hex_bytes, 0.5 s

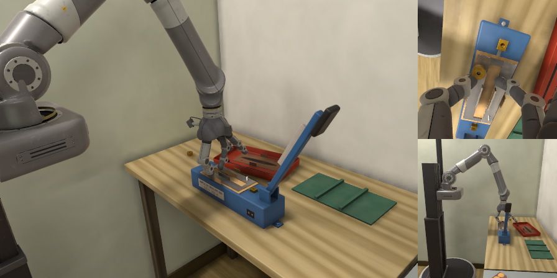R -14 494 970, 0 100 0, 62 1 78, 31, tips 0 -31 177, 30 125 157, 0 23 177, -30 125 157. Base. Camera 593, -3 38 93, 100 8 0

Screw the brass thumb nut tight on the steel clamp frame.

8DA614803800800800D1980080A7F9800800800800800800800800800801800802
